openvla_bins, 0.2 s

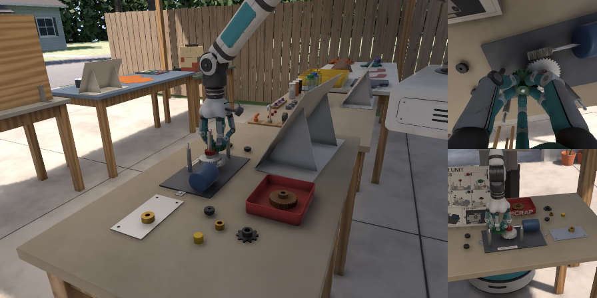R -24 -26 1018, 2 93 37, -100 -1 9, 27, tips 0 -21 147, 20 -6 146, 12 18 146, -13 17 146, -20 -7 146. Camera 438, -3 -93 -37

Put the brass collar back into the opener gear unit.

128 126 127 128 128 128 50 128 127 128 129 127 129 129 129 129 127 129 129 127 128 128
